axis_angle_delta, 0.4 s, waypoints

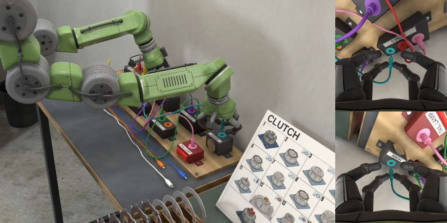R 625 -297 105, 33 25 -91, -60 80 0, 36, tips 18 -26 131, 18 26 130, -18 12 146, -18 -11 145. L 628 23 106, 34 -23 -91, 57 82 1, 37, tips 18 26 131, 18 -26 130, -18 -12 146, -18 10 145. Base. Camera -161 -1246 904, 45 72 -52, 85 -53 1

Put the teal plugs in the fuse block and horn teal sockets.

right position: 0.1 0.1 -0.1; rotation: 0.68 0.73 0.00 0.4; gripper: 3.6; thumb: 0.0 0.1 -0.1; index: 0.0 0.0 0.1; middle: -0.1 -1.3 -0.6; ring: 0.0 1.2 -0.5
left position: 0.0 -0.1 -0.2; rotation: -0.70 0.72 0.00 0.8; gripper: 3.7; thumb: 0.0 0.0 0.0; index: 0.0 0.0 0.0; middle: -0.1 1.3 -0.6; ring: 0.0 -1.2 -0.5
base: 0.0 0.0 0.0
